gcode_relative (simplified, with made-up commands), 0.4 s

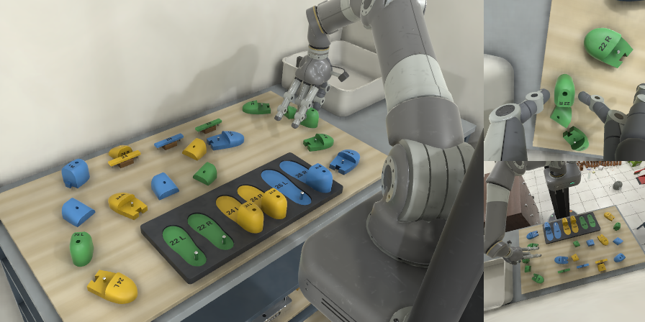R 648 -418 65, 0 1 -100, -16 99 1, 53, tips 0 -39 176, 30 125 157, 0 37 178, -30 125 157. Base. Camera -168 576 781, 60 -54 -59, -64 -76 3

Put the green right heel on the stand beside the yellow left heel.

G91 G1 X0.5 Y-0.2 Z-11.1 A0.0 B0.0 C0.0 S53.0
